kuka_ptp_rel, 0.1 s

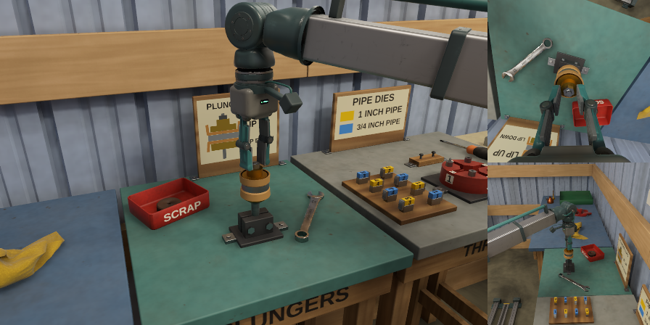R joints 54 99 161 161 0 -98 19, 504 -626 152, 0 0 -100, 96 30 0, 27. Torso joints 584. Camera 743 -51 401, -33 -87 -38, -93 36 -2

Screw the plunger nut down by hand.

PTP_REL {A1 0.01, A2 0.00, A3 0.0, A4 0.0, A5 0.03, A6 -0.01, A7 -11.70}
